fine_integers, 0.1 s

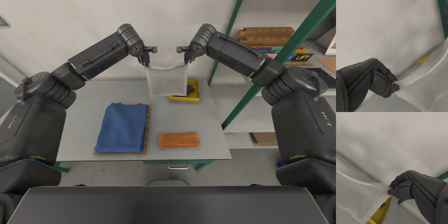R 671 -102 494, 14 8 -99, 99 -1 14, 2, tips 14 45 103, 17 59 105, 4 61 105, -11 55 102, -23 57 91. L 671 101 494, 14 -6 -99, -99 -1 -14, 0, tips 13 -26 104, 18 -39 104, 3 -39 106, -11 -38 102, -23 -40 91. Base. Head 0 54. Camera 127 -6 824, 58 0 -82, 0 -100 0
67091,-10178,49371,21852,21859,2362,193,1417,4531,10264,1749,5878,10516,357,6090,10496,-1085,5504,10225,-2337,5713,9130,67081,10115,49441,-21869,21716,-2216,19,1303,-2603,10382,1791,-3881,10437,304,-3883,10579,-1080,-3792,10204,-2308,-3986,9144,0,0,0,-18,9510

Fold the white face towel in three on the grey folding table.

67057,-10045,49433,21816,21836,2280,0,1726,7130,8611,1695,4041,9957,382,5250,10260,-1084,5568,10224,-2318,5737,9164,67060,10309,49450,-21893,21732,-2273,0,1700,-5795,8852,1483,-2130,9488,475,-2819,9970,-1078,-3855,10200,-2361,-4005,9221,-328,-1207,2,-8,9507
